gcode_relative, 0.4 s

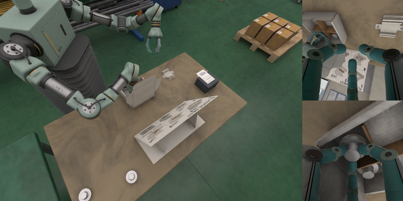R 516 -117 47, 6 -7 -100, 28 96 -5, 23, tips 0 -21 145, 18 9 145, -16 9 145. L 598 182 187, 7 -58 -81, 40 76 -51, 28, tips 0 22 146, 19 -11 146, -19 -11 147. Base. Camera 651 -609 846, -3 52 -85, 99 13 4

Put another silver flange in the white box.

T1 G91 G1 X0.8 Y-0.1 Z-1.5 A-0.4 B0.1 C0.1 S10.5
T1 M100 (thumb) 0.0 -24.8 13.2
T1 M100 (index) 26.4 18.4 17.9
T1 M100 (middle) -23.9 15.7 16.0
T2 G91 G1 X0.3 Y0.1 Z-0.2 A0.0 B0.0 C0.0 S28.4
